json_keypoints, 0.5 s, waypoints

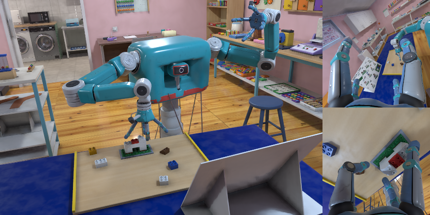R 349 -340 104, 0 -1 -100, -95 32 0, 44, tips 0 -29 123, 87 0 116, 0 29 123, -90 0 114. L 390 187 518, 19 -98 -7, -96 -21 21, 126, tips 0 73 123, 73 0 123, 0 -73 123, -73 0 123. Base. Camera 1319 -800 658, -81 45 -37, 51 86 -6
{"right": {"points": [349.3, -338.4, 223.6, 379.5, -350.2, 103.6, 318.5, -329.5, 103.5], "thumb": [0.0, -28.7, 122.6], "index": [86.9, 0.0, 116.2], "middle": [0.0, 29.0, 122.9], "ring": [-89.5, 0.0, 113.7]}, "left": {"points": [366.5, 304.4, 526.4, 320.0, 172.0, 532.9, 459.8, 202.0, 502.8], "thumb": [0.0, 72.7, 123.1], "index": [72.8, 0.0, 123.1], "middle": [0.0, -72.8, 123.1], "ring": [-72.8, 0.0, 123.1]}, "base": [0.0, 0.0, 0.000]}

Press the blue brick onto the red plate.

{"right": {"points": [500.5, -307.6, 185.4, 532.3, -308.4, 65.3, 467.6, -304.6, 65.6], "thumb": [0.0, -29.9, 122.6], "index": [94.9, 0.0, 109.4], "middle": [0.0, 29.4, 122.8], "ring": [-96.9, 0.0, 107.6]}, "left": {"points": [367.1, 304.5, 526.0, 320.5, 172.1, 532.7, 460.3, 202.0, 502.5]}}
